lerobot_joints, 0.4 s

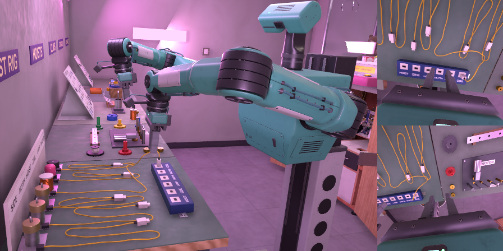R joints 107 56 -92 101 -71 104 -126, 543 -318 226, -14 3 -99, -12 -99 -1, 28. L joints 108 13 -102 101 -78 78 -103, 524 -41 141, 7 -2 -100, -12 -99 1, 28. Torso joints 589. Base. Camera 811 878 480, -39 -88 -26, -92 39 6
{"right_j1.pos": 107.1, "right_j2.pos": 55.9, "right_j3.pos": -92.5, "right_j4.pos": 101.1, "right_j5.pos": -71.4, "right_j6.pos": 104.0, "right_j7.pos": -125.8, "right_grip.pos": 26, "left_j1.pos": 107.8, "left_j2.pos": 13.4, "left_j3.pos": -102.4, "left_j4.pos": 100.5, "left_j5.pos": -78.2, "left_j6.pos": 77.7, "left_j7.pos": -102.6, "left_grip.pos": 25, "t1.pos": 589.3, "forward.pos": 0.0, "left.pos": 0.0, "turn_left.pos": 0.0}

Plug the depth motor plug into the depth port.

{"right_j1.pos": 107.1, "right_j2.pos": 56.0, "right_j3.pos": -92.5, "right_j4.pos": 101.2, "right_j5.pos": -71.4, "right_j6.pos": 104.0, "right_j7.pos": -125.8, "right_grip.pos": 26, "left_j1.pos": 101.9, "left_j2.pos": 15.1, "left_j3.pos": -101.4, "left_j4.pos": 84.6, "left_j5.pos": -65.3, "left_j6.pos": 89.7, "left_j7.pos": -120.8, "left_grip.pos": 25, "t1.pos": 589.2, "forward.pos": -0.1, "left.pos": 0.1, "turn_left.pos": 0.0}
